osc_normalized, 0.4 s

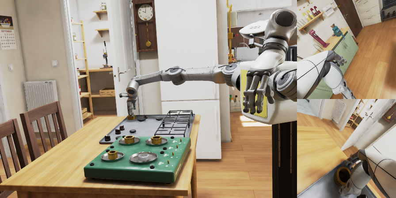R 583 -848 39, 0 1 -100, -9 -100 -1, 68, tips 12 9 134, 26 94 136, 7 93 135, -11 44 71. L 472 569 352, 0 0 -100, -85 -53 0, 104, tips 9 10 133, 25 -112 135, 6 -113 135, -11 -113 131. Base. Camera 960 1299 539, -23 -96 -18, -97 25 -8

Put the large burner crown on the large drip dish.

[-0.003, -0.003, -0.055, -0.005, 0.009, -0.017, 0.26, 0.008, 0.049, 0.004, -0.003, -0.051, -0.001, 0.000, -0.050, 0.001, 0.000, 0.000, 0.000, 0.000, 0.000, 0.000, 0.000, 0.000, 0.000, -1.00, 0.000, 0.000, 0.000, 0.000, 0.000, 0.000, 0.000, 0.000, 0.000, 0.000, 0.000, 0.000, 0.000, 0.000, 0.000]
